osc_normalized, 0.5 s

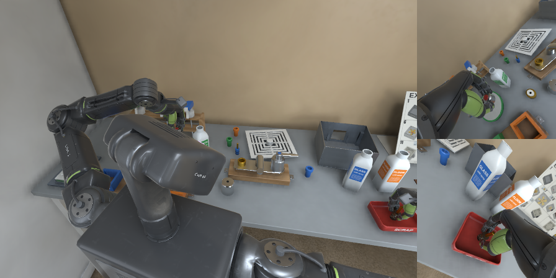R 455 -588 38, -1 -1 -100, 98 19 -2, 17, tips 15 32 124, 24 62 125, 6 64 125, -10 43 55, -22 42 50. L 406 179 253, 0 0 -100, -100 0 0, 17, tips 15 -27 124, 24 -59 125, 5 -60 125, -10 -43 56, -22 -41 51. Base. Camera -156 -188 716, 72 32 -61, 36 -93 -5

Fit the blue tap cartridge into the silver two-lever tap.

[0.000, 0.000, 0.000, 0.000, 0.000, 0.000, 0.35, -0.001, -0.047, 0.001, -0.001, 0.039, -0.001, 0.000, 0.026, 0.000, 0.003, -0.007, 0.040, -0.002, -0.011, 0.036, 0.000, 0.000, 0.000, 0.000, 0.000, 0.000, 0.95, 0.000, 0.000, 0.000, 0.000, 0.000, 0.000, 0.000, 0.000, 0.000, 0.000, 0.000, 0.000, 0.000, 0.000, 0.000, 0.000, 0.000, 0.000]
